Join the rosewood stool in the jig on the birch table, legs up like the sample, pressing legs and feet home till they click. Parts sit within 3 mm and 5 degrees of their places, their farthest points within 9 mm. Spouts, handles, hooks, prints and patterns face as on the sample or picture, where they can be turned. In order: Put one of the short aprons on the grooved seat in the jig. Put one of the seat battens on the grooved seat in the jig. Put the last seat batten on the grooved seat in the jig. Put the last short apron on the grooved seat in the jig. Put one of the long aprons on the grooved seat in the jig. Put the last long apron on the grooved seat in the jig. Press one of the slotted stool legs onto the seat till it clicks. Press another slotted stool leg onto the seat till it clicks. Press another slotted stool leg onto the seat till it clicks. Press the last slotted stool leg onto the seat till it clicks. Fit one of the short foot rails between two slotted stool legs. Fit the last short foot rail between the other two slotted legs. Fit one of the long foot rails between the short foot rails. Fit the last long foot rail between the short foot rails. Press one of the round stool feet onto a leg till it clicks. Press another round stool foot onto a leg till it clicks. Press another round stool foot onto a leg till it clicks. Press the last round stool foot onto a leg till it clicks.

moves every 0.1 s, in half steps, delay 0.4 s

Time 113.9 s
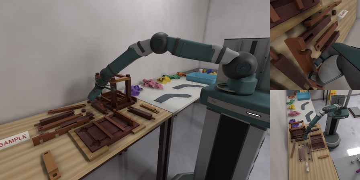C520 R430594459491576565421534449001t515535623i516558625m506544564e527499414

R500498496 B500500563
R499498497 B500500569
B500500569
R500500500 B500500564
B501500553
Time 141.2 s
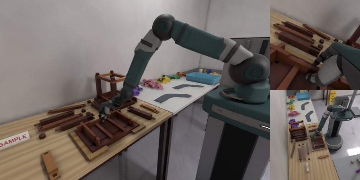C520 R447606420466592480433492574010t516529624i516565625m507544566e527484395

R509462512504498498500t500499500i500499500m500500504
R521460536514494497500t500504500i500496499m500500501
R532464559523490493500t499498501i499502501m500500501
R537470571528488491500
R537478571530486490500
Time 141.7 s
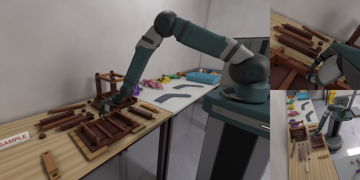C520 R448601421466592480433492574007t516531624i516562625m506543573e528482395

R536486568530486490500t500499500
R535488566528486489500
R535488563525488489500
R530488555520492491500
R522492541513496494500
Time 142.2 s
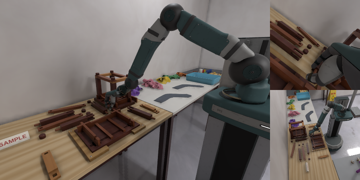C520 R456593437474596497425482564009t515530624i515564626m506543574e535475399

R514494527509498496500
R506498513
hold
hold
hold
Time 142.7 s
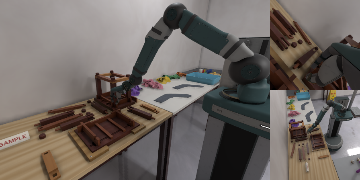C520 R463591451481597513419477554009t515530624i515564626m506543574e539473404

B498500501
B493500505
B485500512
B476500519
B467499526
B460499532
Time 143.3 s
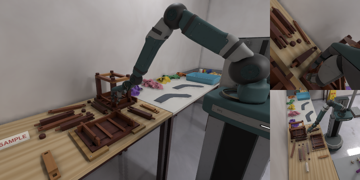C520 R464591452481597514419477554009t515530624i515564626m506543574e540473405

B453498537
R500500500500500500500 B447498540
B441497544
B436497546
R501500498 B432497549
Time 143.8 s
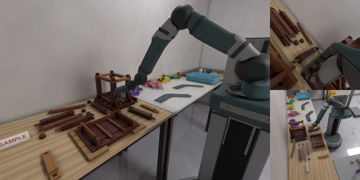C520 R471591450480597513415477547009t515530624i515564626m506543574e548473408

B429496551
B426496554
B425496554
B425496553
B426496553
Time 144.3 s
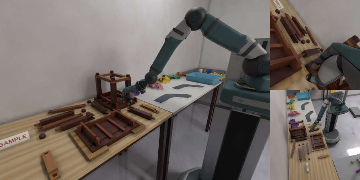C520 R484591447478597509408477532009t515530624i515564626m506543574e567473418

B428496551
B430496550
B434497547
B438497543
B444497540
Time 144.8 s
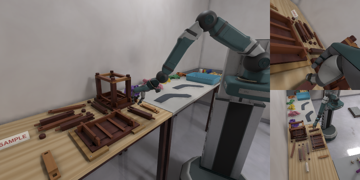C520 R501591447477597505404477514009t515530624i515564626m506543574e587473435

B450498537
R498500499 B457498529
B464499524
B472499520
B480499514
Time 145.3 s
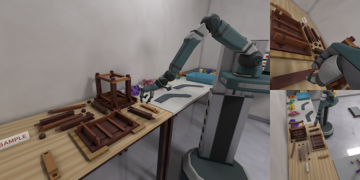C520 R515591449477597501403477497009t515530624i515564626m506543574e602473452

R500500500 B488499509
hold
hold
hold
hold
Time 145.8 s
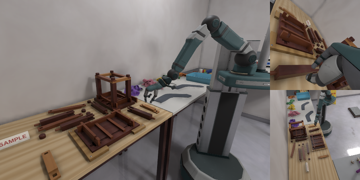C520 R521591452477597499403477490009t515530624i515564626m506543574e609473463

hold
hold
hold
hold
hold
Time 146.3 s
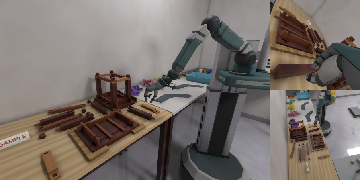C520 R521591452477597499403477490009t515530624i515564626m506543574e609473464

R497500510502500501500 B500500500
R494500522504500500500
R486500543509500501500
R481500563512500503500
R474500582519498504500
R470500596523496505500
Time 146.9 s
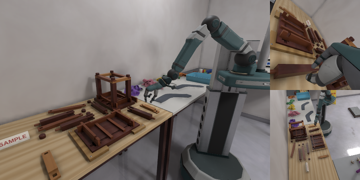C520 R520591453476597500403476490009t515530624i515564626m506543574e609473464

R469502602526496504500
R468502604528494503500
R468502604531492502500
R466500603531492502500
R468500604532492501500
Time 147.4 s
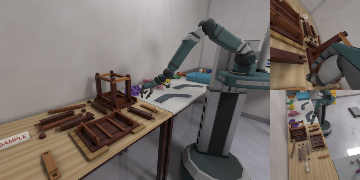C520 R514591473474595514404476485009t515530624i515564626m506543574e607475471

R469500602532492501500
R467502601533490499500
R461502600532490498500
R447502592530490497500
R435502580529488499500
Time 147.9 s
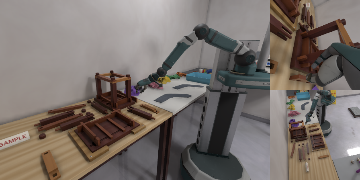C520 R505591500471588538406481472009t515530624i515564626m506543574e605481481

R418508558529486499500
R410518537526484499500
R430538519522486499500
R458554507517488499500
R481550500
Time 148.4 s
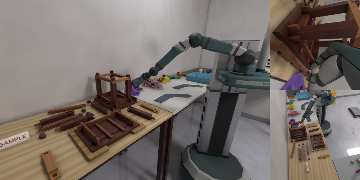C520 R492591524468576557409492459009t515530624i515564626m506543574e601494490

R492534498
R498516496
hold
hold
hold
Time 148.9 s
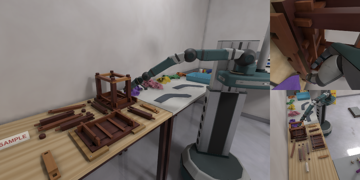C520 R479601528463567564413500450009t515530624i515564626m506543574e596519491

R500506500
R500516500502500501500
R500528500
R500532500
R500530500
R500520500
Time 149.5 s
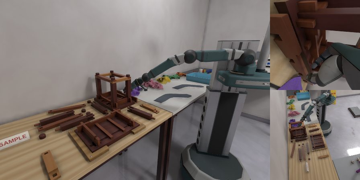C520 R479602528463567564413500450009t515530624i515564626m506543574e596522491

hold
hold
hold
Rt500505500i501493500
hold
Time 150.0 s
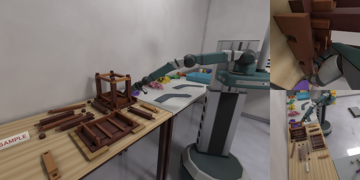C520 R478609528463567564413500450009t515530624i515564626m506543574e597529491

Rt500505500
Rt500501500i500496499
Rt500505498i501492497m500500499
Rt501510497i502488496m500500497
Rt501513496i502487495
Rt501513496m500500497
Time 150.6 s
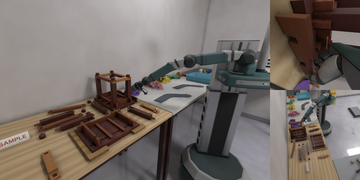C520 R478610528463567564413500450003t515533625i516559626m506543574e597530491

Rt501513496i502487496m500500497
R500490500m500500497
R500470500m500500497
R500454500
R500448500t501511497i502488496m500500497
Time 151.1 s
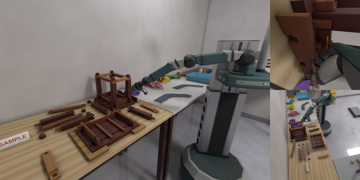C520 R479610528463567564413500450001t515534624i516556625m506544571e597530491

R500460500t501509497i502490496m500500497
Rt501508498i502491497m500500497
R502494501t501507498i501492497m500500497
Rt501508498i501491497m500501498
Rt501509497i501490496m500501498
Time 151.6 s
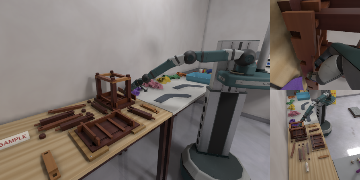C520 R479602528463567564413500450001t515535624i516557626m506544567e596521491

R504496498t501510497
R508488495498500499500
R517472491497502498500t501512497i502488496
R529452487495502497500t501512496i502487495
R540434480494502499500
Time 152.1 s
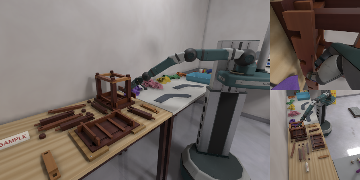C520 R479600528463567565413500450002t515534624i516557626m506545563e596519491

R548422478492504498500
R554416476489506496500
R555414475488506493500
R555414475488506493500
R554414476489506496500
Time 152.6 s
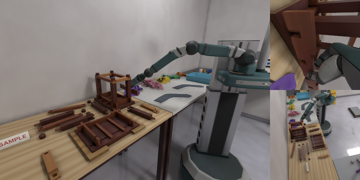C520 R484591525464569563413499451001t516535624i516557626m506545563e598503490

R555416475489506496500
R556418469488506493500
R558438458488504493500
R558470442488502493500
R550508432488500493500
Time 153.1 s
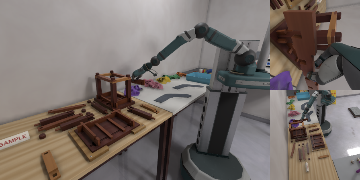C520 R498570518470576557411498455001t516535624i516557626m506545563e608477487

R536542428488500493500
R525566431488498493500
R518574431490498494500
R518576431490498494500
R520574432490498494500
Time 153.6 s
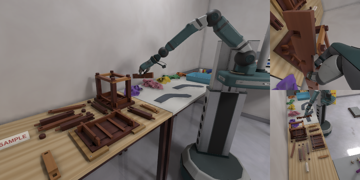C520 R513559506475583550409498458001t516535624i516557626m506545563e620461481

R519574434491498495500
R517574440492496493500
R513566452
R508554467497498498500
R505538480
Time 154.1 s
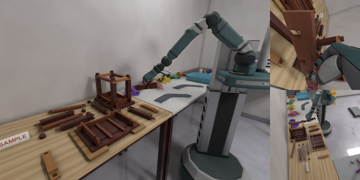C520 R518577488479589541410499457001t516535624i516557626m506545563e615466476

R502526489498500499500
R500516496
R501510498
R498504499
R497500498497504498500
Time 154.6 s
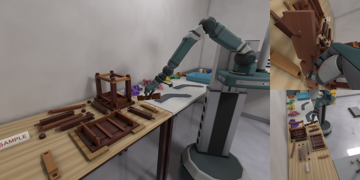C520 R521593478481591537411500455001t516535624i516557626m506545563e609473472

R493498496492508498500
R487498494487514494500
R481498493483518494500
R475498492479524492500
R473498491476526493500
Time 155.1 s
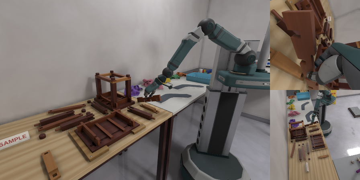C520 R521596477482591536410500456001t516535624i516557626m506545563e607475472

R470496491476528493500
R472498492477528495500
R471498494476530497500
R470500496478530498500
R469500498478530498500
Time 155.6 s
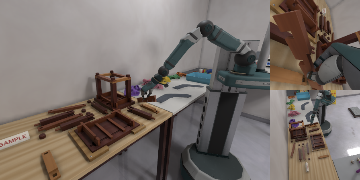C520 R516595475493597523404500472001t516535624i516557625m506545563e606478472

R469498500478530501500
R471500501477530503500
R470500503479530504500
R470500503479530504500
R471498506478530505500
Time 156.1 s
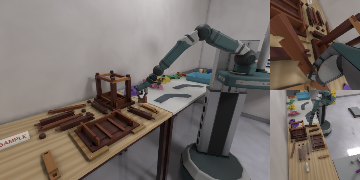C520 R509595473500600504400500498001t515535624i516556625m506545563e603483472

R473500507478530505500
R473500510479530508500
R473500510478528510500t500513496
R475502511479528511500
R477500512478528513500
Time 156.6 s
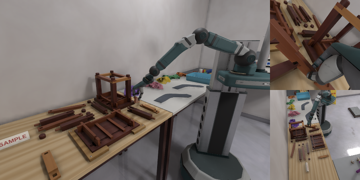C520 R501595473496599485403500525001t515534624i516556625m506545563e600488474

R478500513478528513500
R482502515477526514500
R482502515479524515500
R486502512482520515500
R490502508486514512500
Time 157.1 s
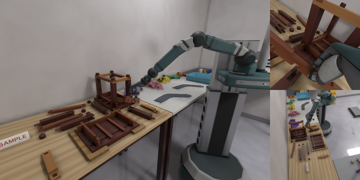C520 R493595475482593469413500549001t515535624i516556625m506545563e599493475

R494502506490510508500
R498500503495506504500
R499498502
Rt503513496i502488496
hold
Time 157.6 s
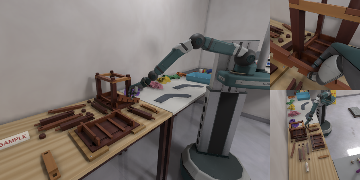C520 R489596477464584459424500566001t514535624i516556625m506545563e598496477

hold
R500490500
R503480499
R515464502503498499500
R532456505507496497500
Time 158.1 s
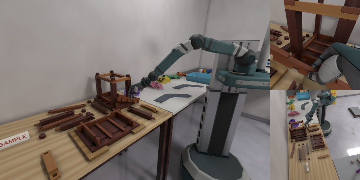C520 R488596478461582458426500567001t514535624i516556626m506545563e598496477

R555454510512490496500
R574460512519486492500
R583470513522482490500
R587476515523482488500
R588482513522480487500
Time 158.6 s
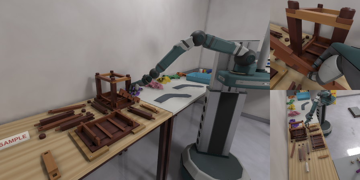C520 R491590479463583459425499566001t514535624i516557626m506545563e600490477

R588482513522480487500
R579484513518484490500
R565486511514488492500
R547492507509492494500
R530494504505494496500
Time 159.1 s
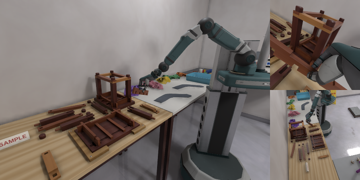C520 R512582483474592470416494554001t515535624i516557626m506545563e610472478

R515498502
R504498500501498498500
R500500500
hold
hold
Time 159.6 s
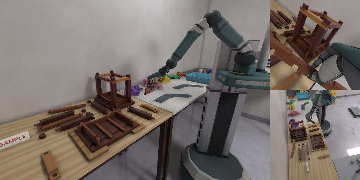C520 R528579485482596479411493545001t515535624i516557626m506545563e618462479

B503500499
B508500496
B514500493
B520500490
B527500487
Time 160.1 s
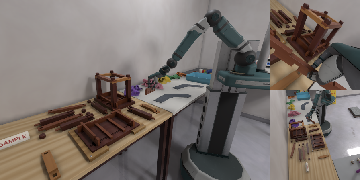C520 R528579486483596479410494544001t515535624i516557626m506545563e618462479

B532500484
B538499482
B543499479
B548499477
R500500500t503512496i502488496 B552499476
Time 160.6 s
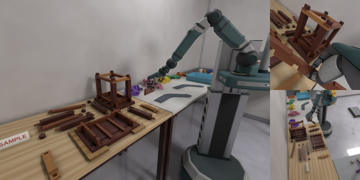C520 R526579482483596480412494547001t515535624i516557626m506545563e616462473

B556499473
B561498471
R500498500500500500500 B565498469
B568498468
B570498468
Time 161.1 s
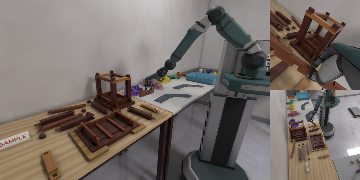C520 R520579472481596481416494553001t515535624i516557626m506545563e609462456

R500500500 B573498465
B575497464
B577497463
B577497464
B577498465
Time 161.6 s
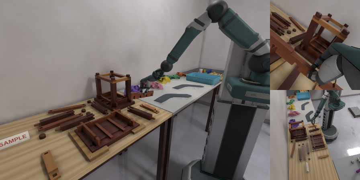C520 R510579458479596484422494562001t516535624i516557626m506545563e597462432

B578497464
Rt502511497i502489496 B578497463
B577497464
B575498466
B573498466
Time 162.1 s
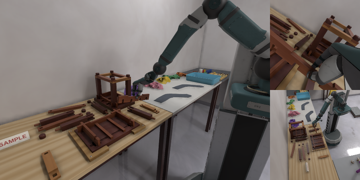C520 R496579443477596486431494572001t516535624i516557626m506545563e579462406

B570498466
Rt501510497i502490497 B567498467
Ri501490497 B565498469
B561498471
Rt501509497i501491496 B557498473
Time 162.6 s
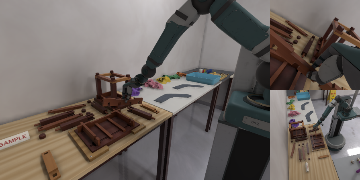C520 R481579430475596489441494580001t516535624i516557626m506545563e557462383

Rt500507498i501492497 B553498476
Ri501493498 B548499478
Rt501509497i502491497 B543499481
Rt501512496i502488496 B538499483
Rt501511496 B533499484
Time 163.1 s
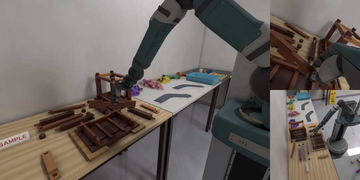C520 R467579422475596492450494587001t516535624i516557626m506545563e538462366

B527499488
B521499491
R501498498 B515499494
Rt501512496i502488495 B508499496
Ri502487495
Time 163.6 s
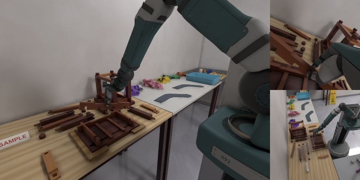C520 R457579416474596494457494590001t516535624i516557626m506545563e524462356

hold
Ri502488496
hold
hold
hold
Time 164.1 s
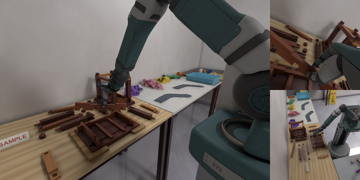C520 R453579414474596495458494591001t516535624i516556625m506545563e519462352

hold
R500500500
hold
hold
R506502494501498498500 B500500500
